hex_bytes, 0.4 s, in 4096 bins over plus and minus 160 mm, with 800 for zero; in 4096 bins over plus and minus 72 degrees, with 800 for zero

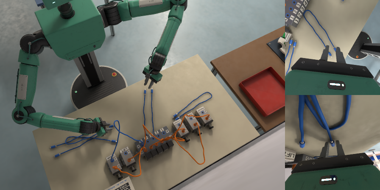R -222 1369 411, 49 83 27, -48 0 88, 24. L 27 1209 631, -27 92 -29, -74 -1 67, 24. Base. Camera 1389, 0 91 42, 100 1 0

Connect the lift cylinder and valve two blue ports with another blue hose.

82B8018437FD8067EEC70800800800800800800C70800800800
